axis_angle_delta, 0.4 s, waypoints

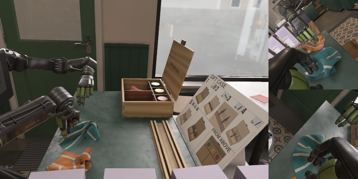R 417 -154 877, -1 0 -100, -8 100 0, 18, tips 15 31 123, 24 64 125, 6 64 125, -10 40 66, -22 39 59. L 444 82 898, -2 -32 -95, 3 95 -32, 30, tips 15 -25 125, 24 -69 125, 6 -70 125, -10 -40 66, -21 -39 60. Base. Camera 614 -832 1347, 9 92 -38, 100 -8 4

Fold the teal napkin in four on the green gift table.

right position: 0.1 0.1 -0.6; gripper: 2.1; thumb: 0.0 -0.3 0.1; index: 0.0 0.1 0.1; middle: 0.0 0.1 0.1; ring: 0.0 0.0 0.1; little: 0.0 0.0 0.1
left position: -0.1 -0.8 -0.2; rotation: 0.26 0.08 0.96 7.4; gripper: 3.0; thumb: 0.0 0.0 0.0; index: 0.0 0.0 0.0; middle: 0.0 0.0 0.0; ring: 0.0 0.0 0.0; little: 0.1 0.0 -0.1
base: 0.0 0.0 0.0
